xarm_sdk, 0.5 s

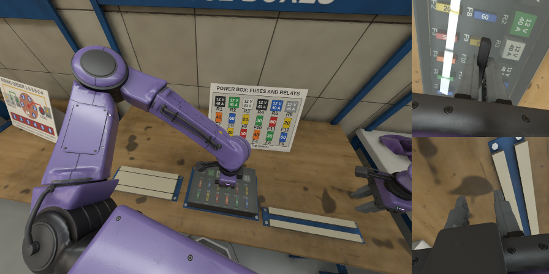R 443 -388 115, 0 0 -100, -100 -4 0, 38. L 344 44 93, 0 0 -100, 97 23 0, 11. Base. Head 22 51. Camera 121 29 624, 58 24 -78, 38 -92 0
right.set_servo_cartesian([442.6, -387.6, 115.3, -180.0, 0.0, -87.5])
right.set_gripper_position(342)
left.set_servo_cartesian([344.2, 44.4, 93.0, -180.0, 0.0, 103.5])
left.set_gripper_position(103)
base.move(0.0, 0.0, 0.0)
head.move(22.5, 50.9)

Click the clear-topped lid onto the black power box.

right.set_servo_cartesian([442.6, -387.5, 115.3, -180.0, -0.1, -87.4])
left.set_servo_cartesian([344.5, 44.7, 86.0, -180.0, 0.0, 103.6])
left.set_gripper_position(0)
base.move(0.1, 0.0, 0.0)
